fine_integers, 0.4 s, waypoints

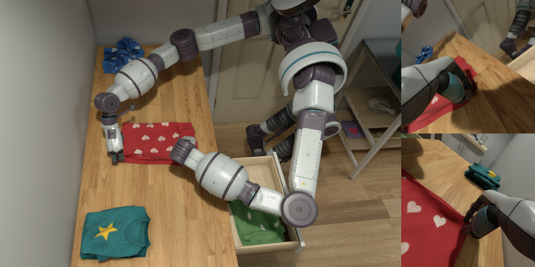R 830 258 821, 0 0 -100, -7 100 0, 6, tips 21 42 154, 30 71 154, 6 64 155. L 529 279 821, 0 -1 -100, 9 100 -1, 0, tips 21 -46 153, 30 -66 154, 6 -62 154. Base. Camera 595 1064 2019, -9 -61 -79, -100 7 5
82954,25802,82086,1039,-31388,17,568,2148,4175,15369,3014,7145,15424,555,6421,15480,52881,27906,82074,1354,31365,-156,0,2080,-4650,15283,3011,-6579,15440,579,-6207,15448,0,0,0

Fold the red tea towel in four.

82951,25783,81681,1048,-31365,23,0,2167,5211,15318,2993,6292,15469,599,6587,15468,52953,27950,81773,1368,31374,-112,25,2578,-8009,13793,2838,-4197,14342,657,-5081,14858,6,-16,-1
